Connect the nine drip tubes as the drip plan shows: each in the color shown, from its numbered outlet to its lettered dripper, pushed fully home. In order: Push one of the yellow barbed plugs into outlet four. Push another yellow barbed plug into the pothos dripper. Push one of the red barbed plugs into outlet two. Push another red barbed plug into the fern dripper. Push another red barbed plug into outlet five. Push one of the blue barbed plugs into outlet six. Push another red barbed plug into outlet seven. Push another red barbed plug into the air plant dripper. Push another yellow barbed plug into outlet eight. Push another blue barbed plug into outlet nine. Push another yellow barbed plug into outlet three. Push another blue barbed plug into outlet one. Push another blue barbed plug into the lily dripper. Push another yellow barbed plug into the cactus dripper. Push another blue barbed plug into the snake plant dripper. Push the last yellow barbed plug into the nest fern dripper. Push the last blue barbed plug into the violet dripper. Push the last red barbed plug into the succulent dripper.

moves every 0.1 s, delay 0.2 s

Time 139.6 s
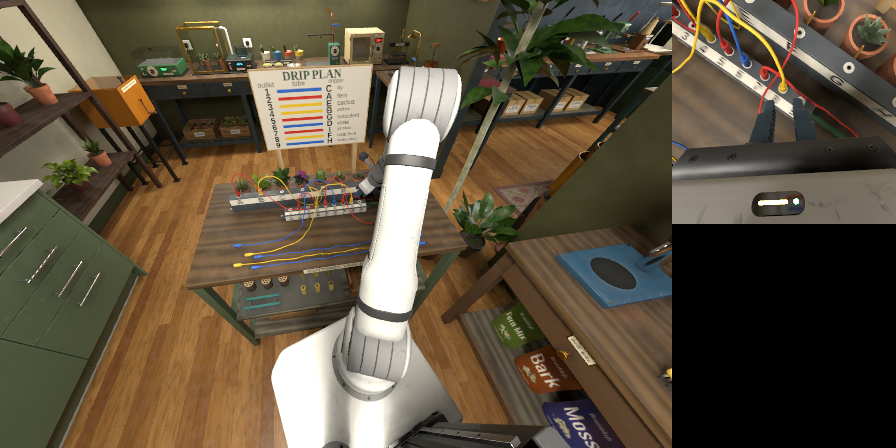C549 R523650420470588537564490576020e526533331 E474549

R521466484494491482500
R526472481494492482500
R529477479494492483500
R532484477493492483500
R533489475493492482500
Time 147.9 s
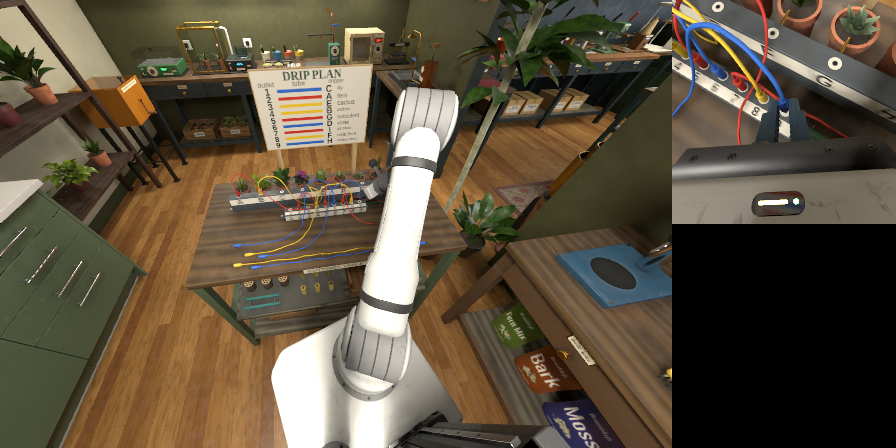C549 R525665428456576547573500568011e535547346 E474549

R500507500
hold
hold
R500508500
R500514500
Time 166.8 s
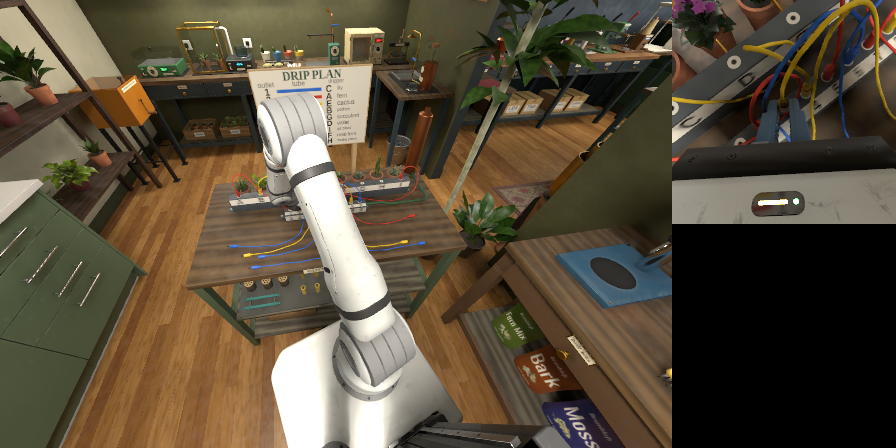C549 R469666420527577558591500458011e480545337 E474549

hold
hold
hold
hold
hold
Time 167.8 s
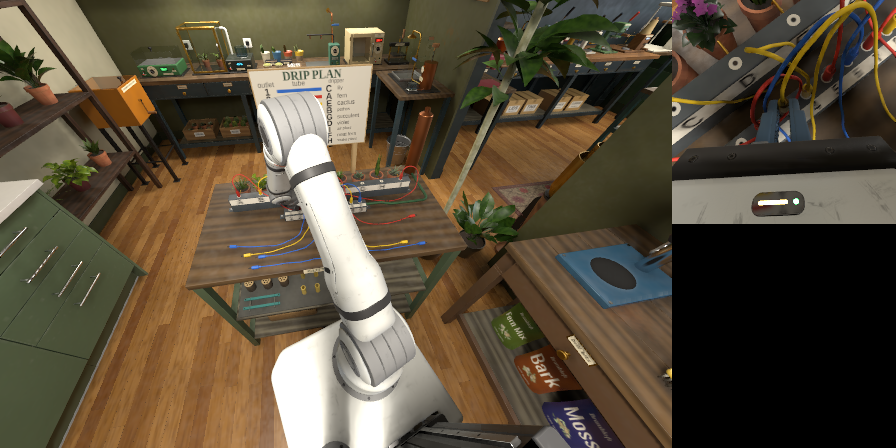C549 R469665420527577558591500458011e480545337 E474549

hold
hold
hold
hold
hold
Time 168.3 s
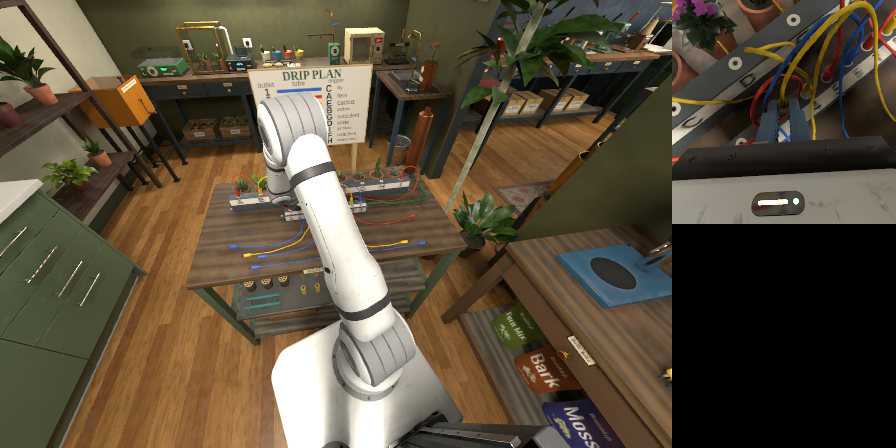C549 R469665420527577558591500458011e480545337 E474549

R500502502
R500504503
hold
R500502500
R501500494
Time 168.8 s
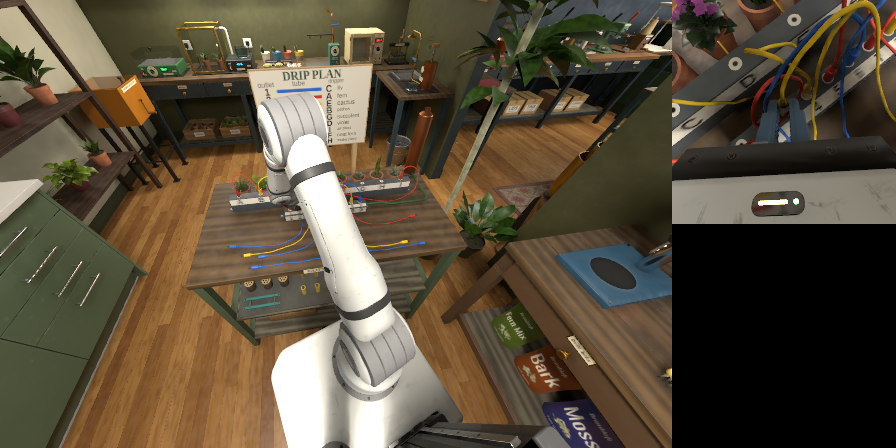C549 R469666421527577558591500458011e480546338 E474549

R502500488
R503499484
R503500481
R503500481
R503501481
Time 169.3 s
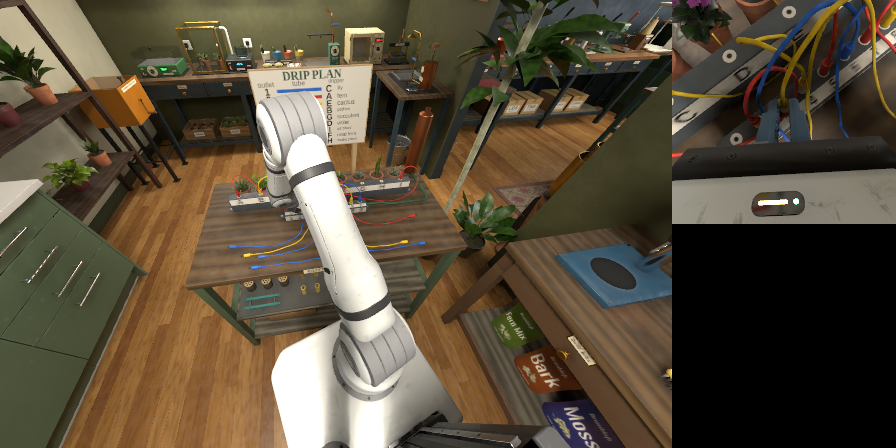C549 R469666416527577558591500458011e480544336 E474549

R503505486
R502508491
R501500497
R500490500
R499488507
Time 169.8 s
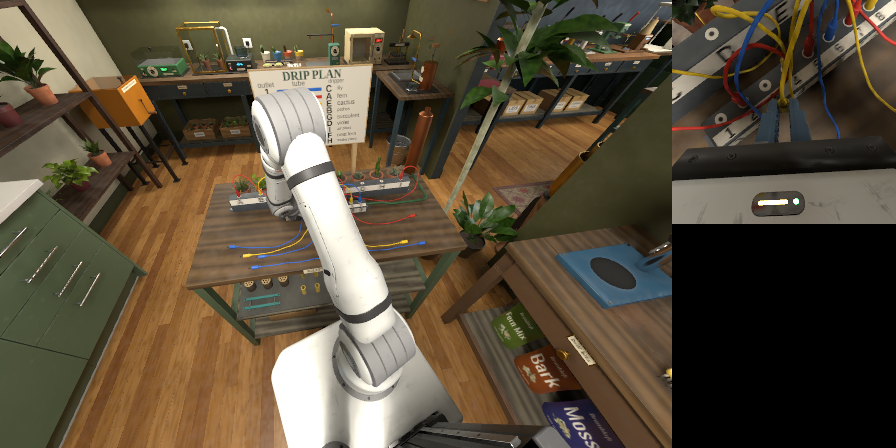C549 R470669409527577558591500458011e479543334 E474549

R498493513
R497499519
R497501519
R497501518
R497500516
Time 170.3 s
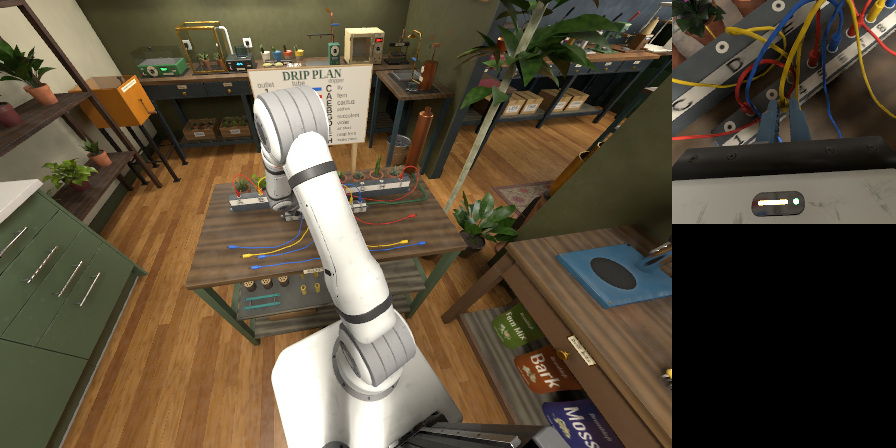C549 R470665415527577558591500457011e480543335 E474549

R498500510
hold
hold
hold
hold
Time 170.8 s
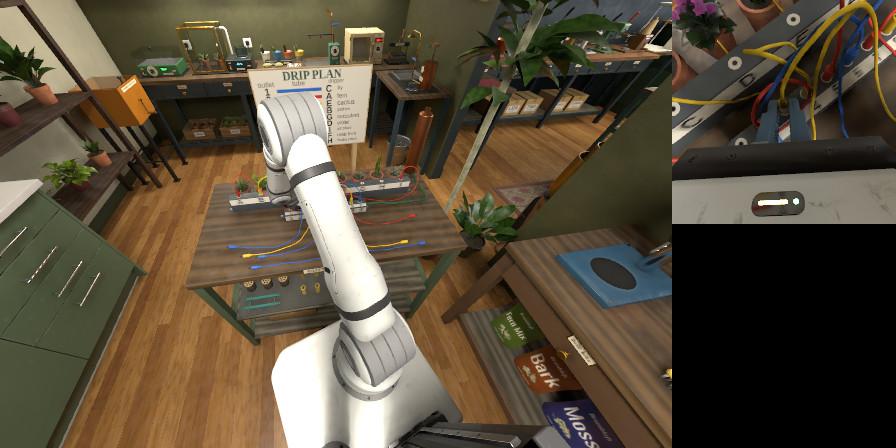C549 R469665420527577558591500458011e480545337 E474549

R500503500
R500507500
R500508501
R500507500
hold
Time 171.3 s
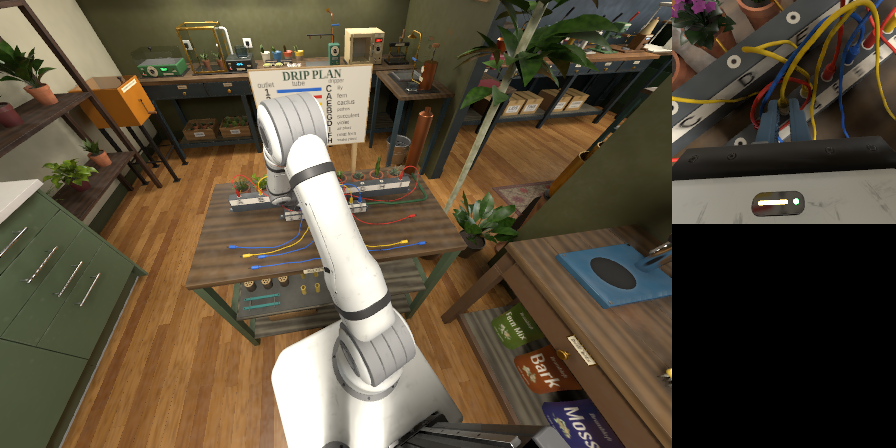C549 R469667420527577558591500458011e479546338 E474549

hold
R501503500
hold
hold
R500508500
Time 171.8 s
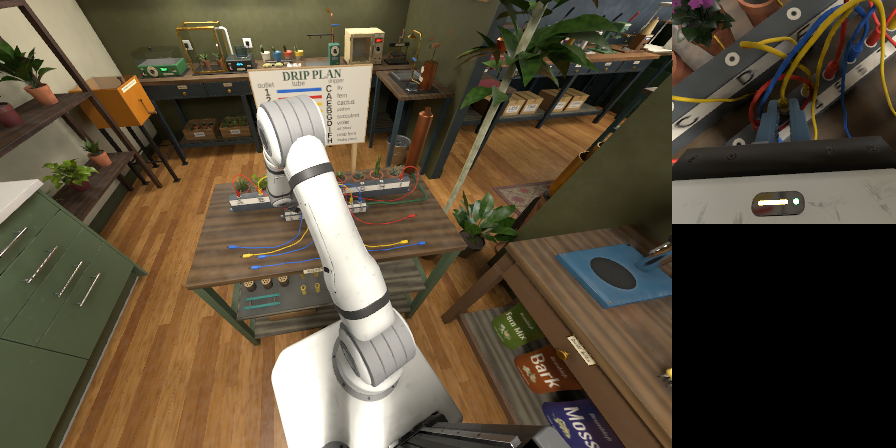C549 R468668420527576559591500458011e479547339 E474549

R500513500
R501516500
R501517500
hold
hold
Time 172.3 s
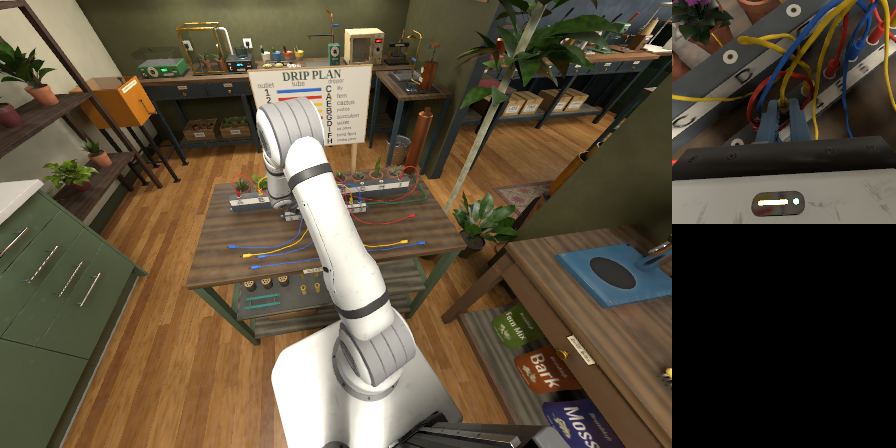C549 R468670421527576559591501458011e478549341 E474549

R501506500
R501501500
R501500500
hold
hold
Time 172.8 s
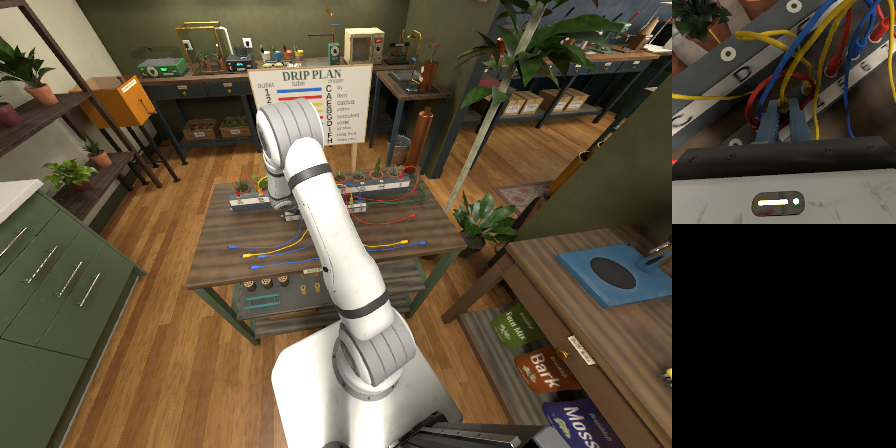C549 R469670420527577558591500458011e479548340 E474549

R500499500500500500510
R500499500500500500509
hold
R500500499
hold
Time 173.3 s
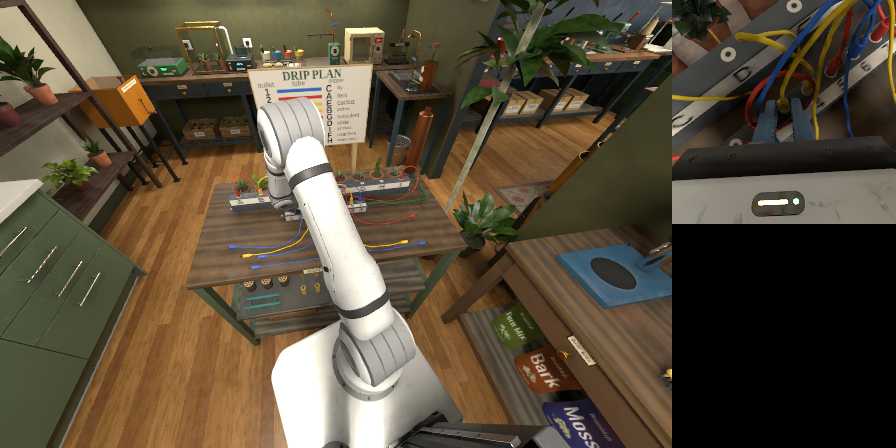C549 R469670420527577558591500458020e479548340 E474549

hold
hold
hold
hold
R497489495
R495478488
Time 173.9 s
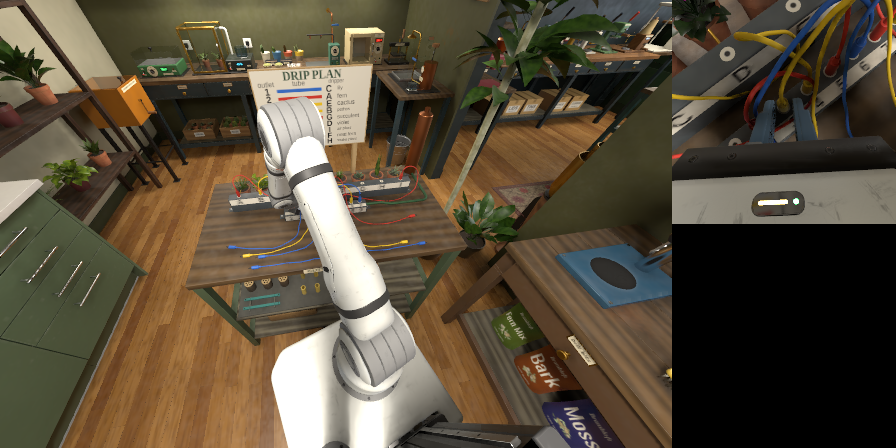C549 R469670420527577558591500458020e479548340 E474549

R493466483496503505500
R493463481492506510500
R493459484490508513500
R493458485489509514500
R493458486488509515500
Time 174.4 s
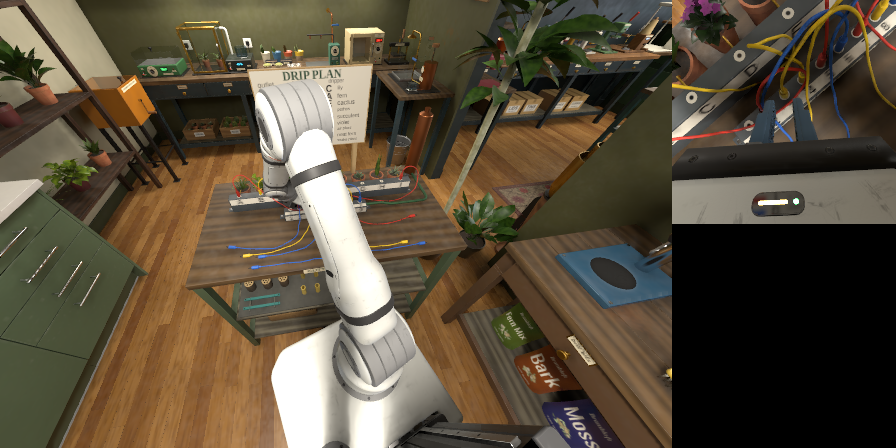C549 R465655413522584550587506452020e484536328 E474549

R493459484488508515500
R490463479489508515500
R487467473489508515500
R485474467488508515500
R485480464488508515500
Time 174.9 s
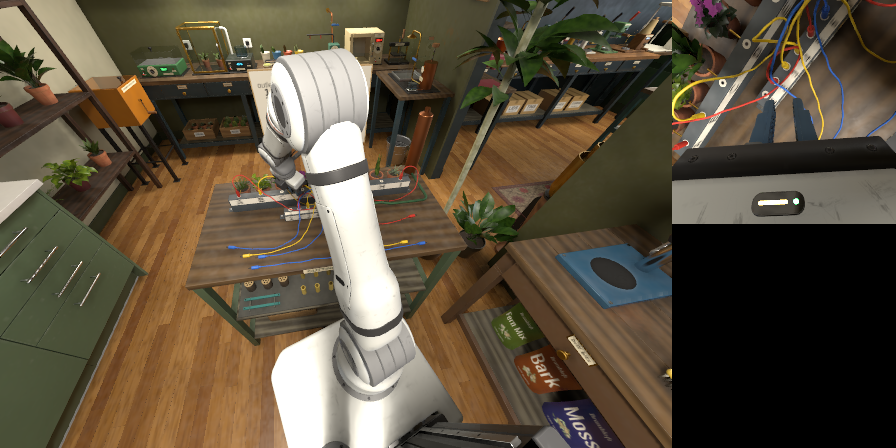C549 R461635403505595531576517437020e494527316 E474549

R484487461488509515500
R483491460488509514500
R482495459488509514500
R482499460488508515500
R483505460488508515500
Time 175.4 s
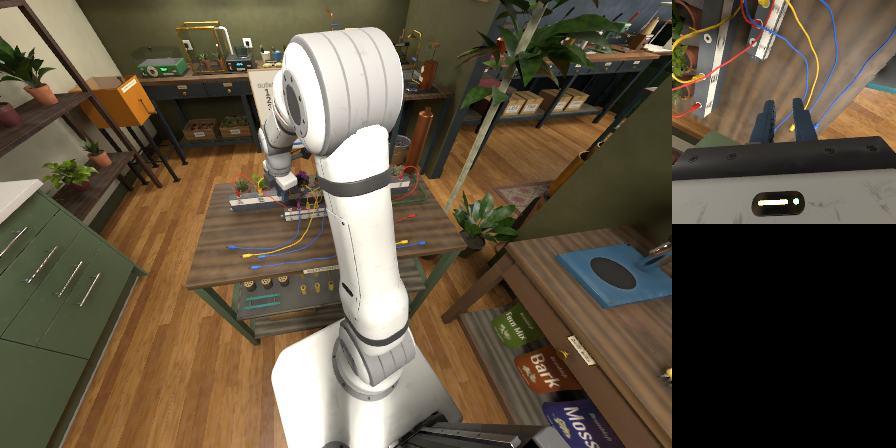C549 R452628384484598513560521423020e499522306 E474549

R484511461488508515500
R485519464488509515500
R486525468488509515500
R489532473488508515500
R491536477489508515500
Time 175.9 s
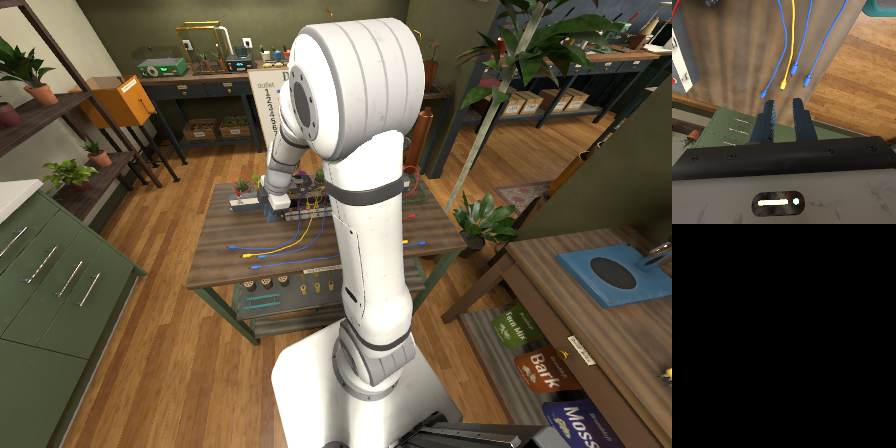C549 R444635365459591499543518411020e501521304 E474549

R493539482489509514500
R494540486489509514500
R495542490489509515500
R496542492489508515500
R497539493490508513500
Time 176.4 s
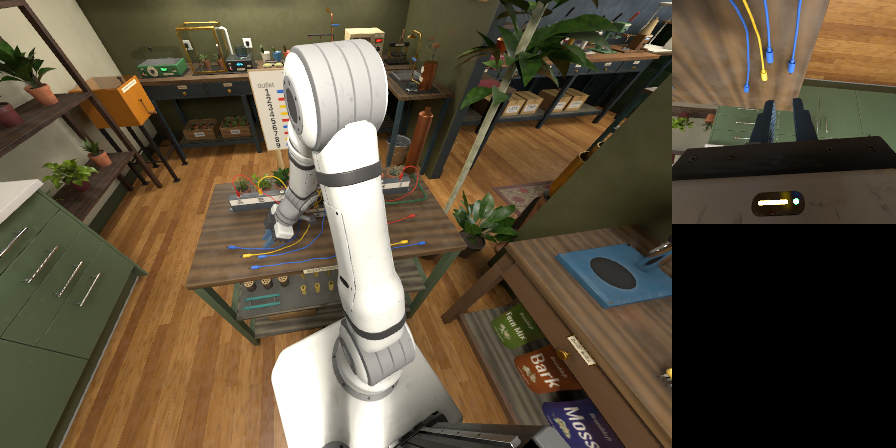C549 R440655356437577490526508404020e495528320 E474549

R498534494492507511500
R499521497495504507500
R500508499
hold
hold
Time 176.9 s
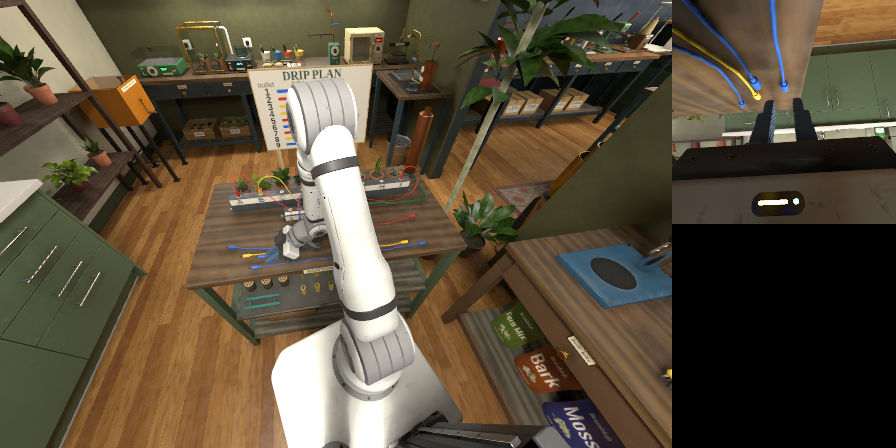C549 R439669354425565488516500401020e492541337 E474549

hold
R489503498
R478506495
R469511493500499500500
R469514493
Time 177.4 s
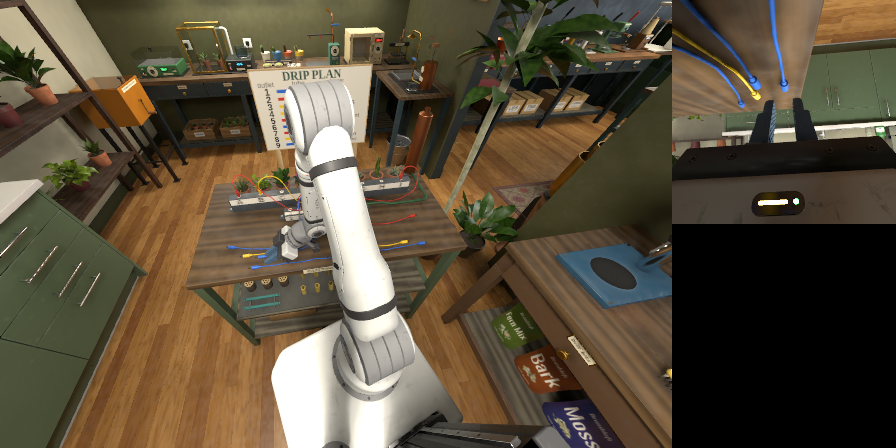C549 R435670353425565488516500401020e488542338 E474549

R477518495500499500500
R487521497
R495518499
R499512500
R500506500
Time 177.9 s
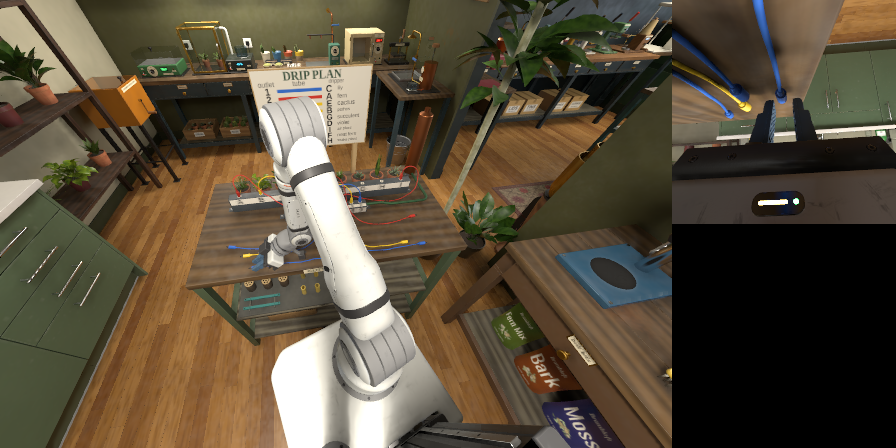C549 R425679351425565487517500402020e479549341 E474549

hold
hold
R500502500500500500480
hold
hold
R500502500
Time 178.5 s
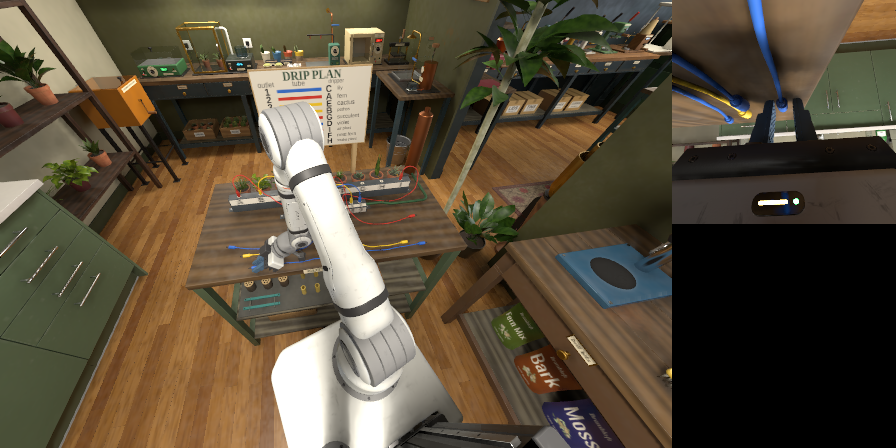C549 R425680351424564487517500402020e478551342 E474549

hold
hold
R500495501501499498500
R500483501502498497500
R501469502505497494500
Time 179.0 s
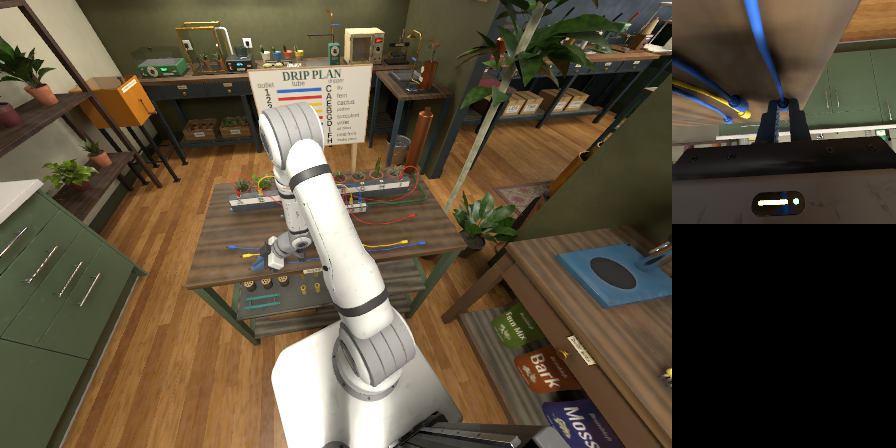C549 R425680351424564486518500402011e478550342 E474549

R503460505508494490500
R504456510511492487500
R505457514511492486500
R506458515511492485500
R507458517511492485500
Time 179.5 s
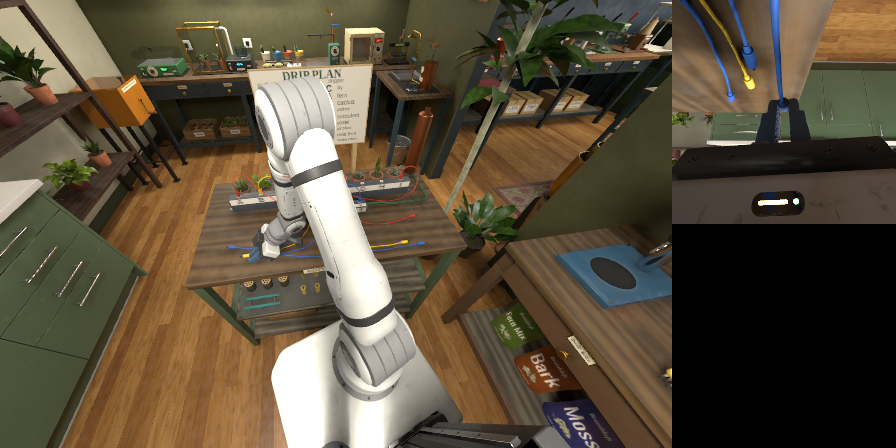C549 R426663354437576489527509404011e486532323 E474549

R508459519511491486500
R509461521511491486500
R510464524511492485500
R511467527511492485500
R513471531512492485500
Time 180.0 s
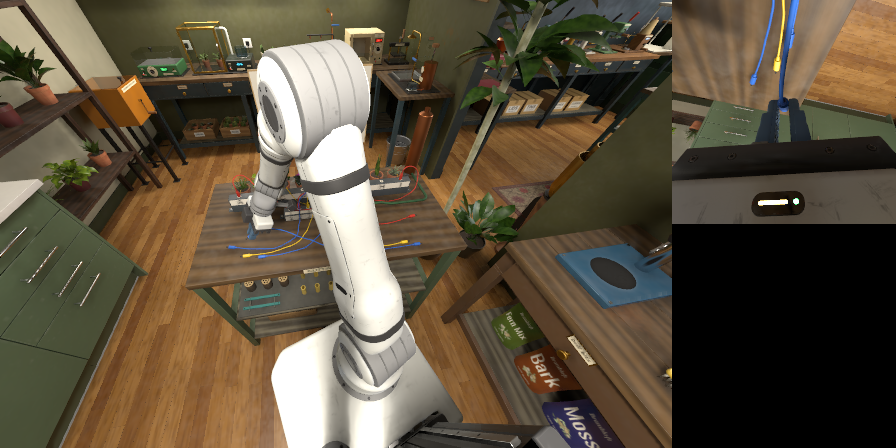C549 R430642363459591497544518412011e493524308 E474549

R515475535512492485500
R516481538511492485500
R517486539511492485500
R517492541511492485500
R517496542512492485500
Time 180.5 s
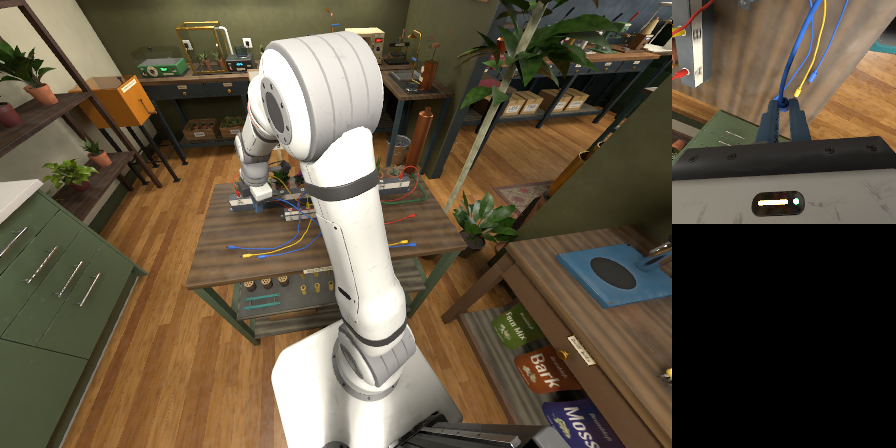C549 R437629381483598512561520423011e493524308 E474549

R517503542512491485500
R516510541512491485500
R515518538511492485500
R512526534511492486500
R510534529511491486500
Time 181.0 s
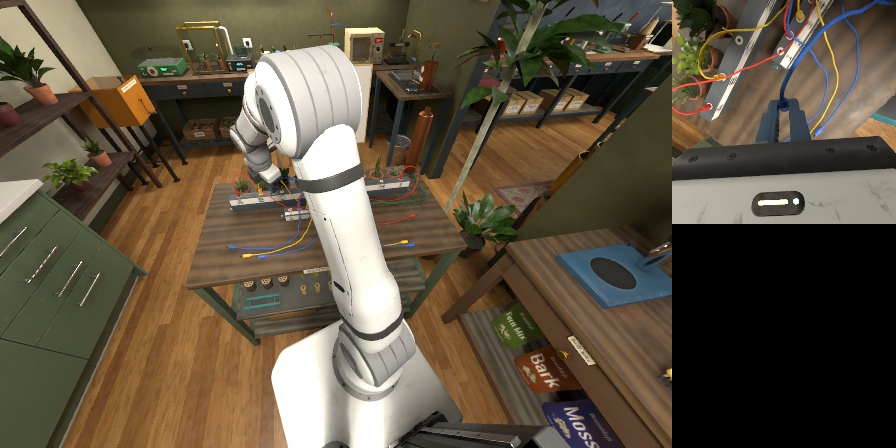C549 R446629401505595530576516437011e488529317 E474549

R507539524512491485500
R505543518512492485500
R502545514512492485500
R501543510510492488500
R500537506507494491500
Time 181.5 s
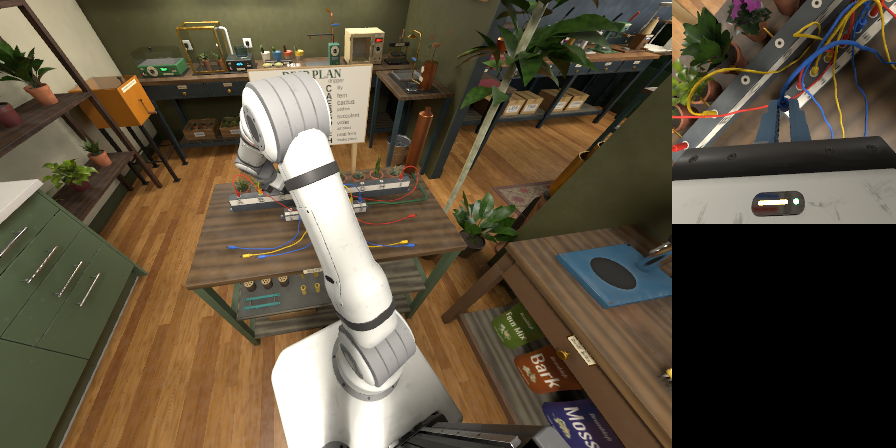C549 R450647415522584550587506451011e477539328 E474549

R501526502504497495500
R501513500
R501504500
hold
hold
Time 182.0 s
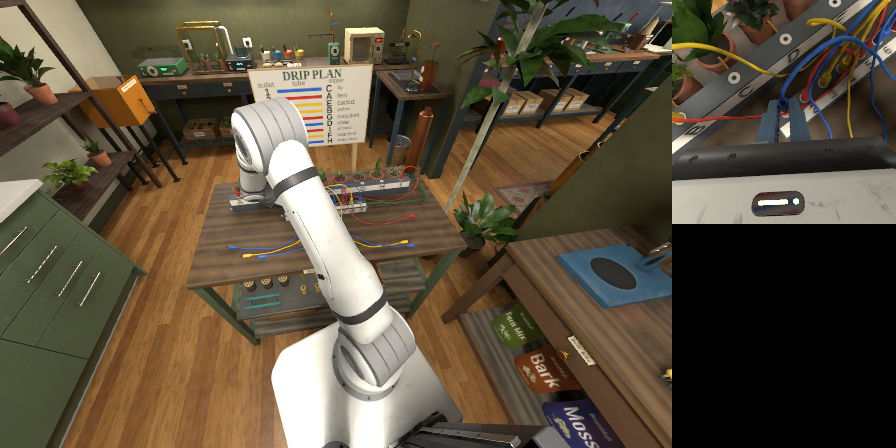C549 R450660417527576559590501457011e472546333 E474549

hold
hold
R500506503
R499512507
R499517506
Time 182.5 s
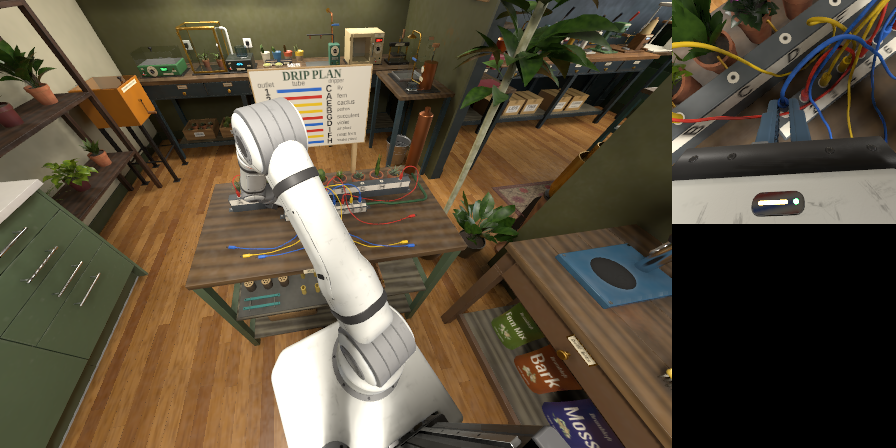C549 R450660417527576558590501457011e471546333 E474549

R499516501
R501511491
R502504485
R503500481
R504500480
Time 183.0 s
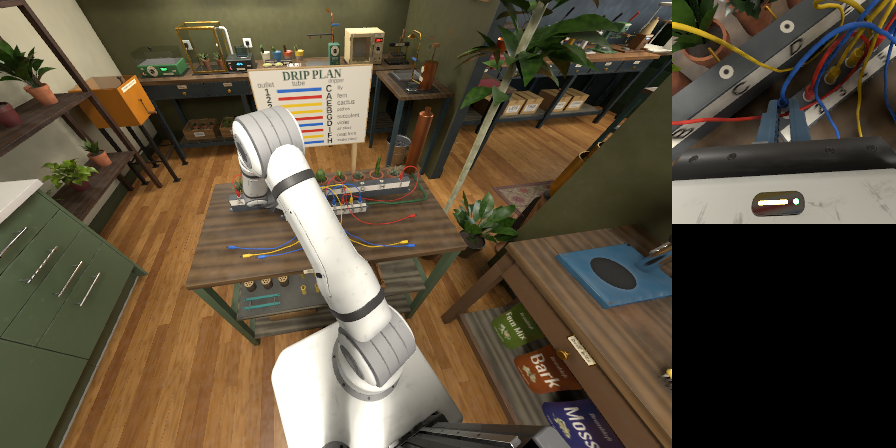C549 R450667417527576558590500457011e470549335 E474549

R504500480
R503501481
R503503485
R502506490
R501500496499500499500
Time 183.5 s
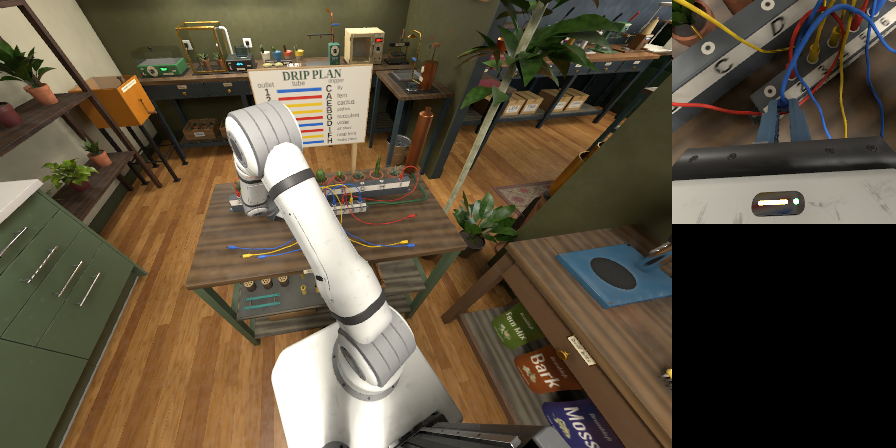C549 R451667407527576559591501458011e469546331 E474549

R499491502
R498490510500500500500
R498496516
R497501519
R497501519
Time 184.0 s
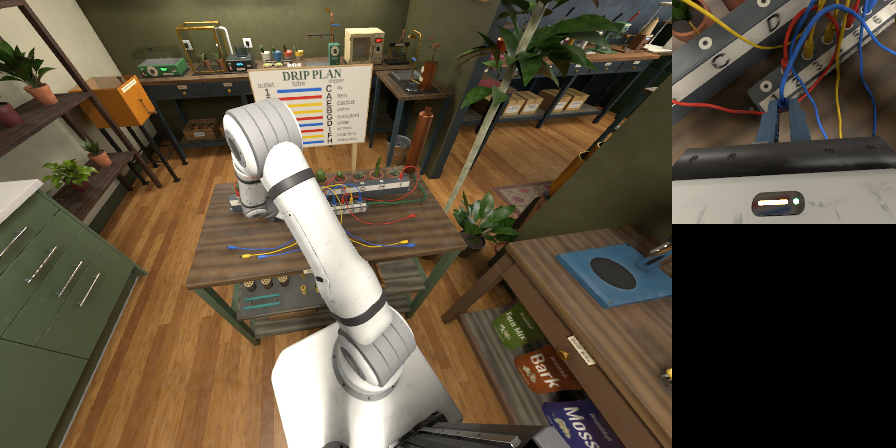C549 R451666408527577558591500457011e470546332 E474549

R497501517
R498501515
R498501509
R499499504
R500499500
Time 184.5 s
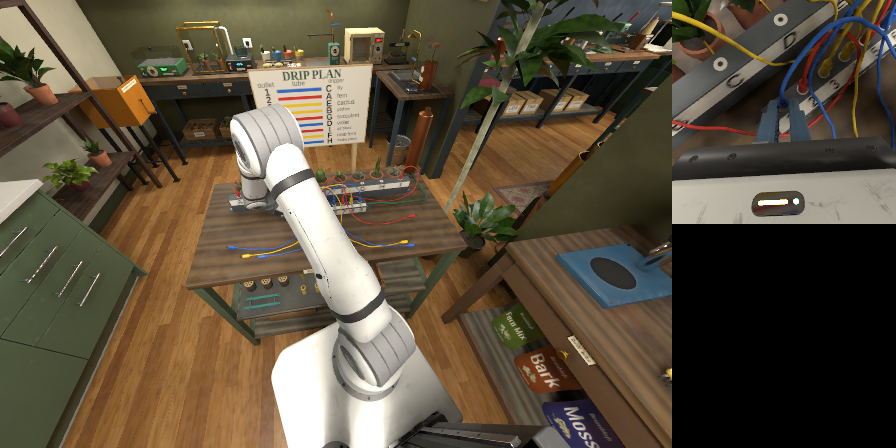C549 R450667417528577558590500457011e470550335 E474549

hold
hold
R500504500
R500508500
R500508500
